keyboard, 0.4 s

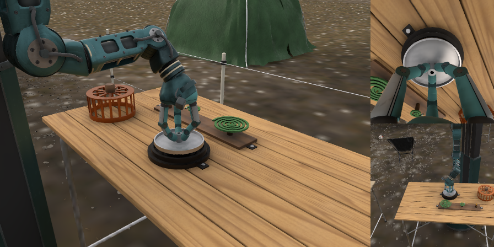R -18 357 720, 0 100 0, -91 0 42, 12, tips 0 -14 152, 12 7 152, -12 7 152. Base. Camera 411, 0 41 91, 100 0 0

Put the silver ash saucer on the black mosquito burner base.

> f7 x12
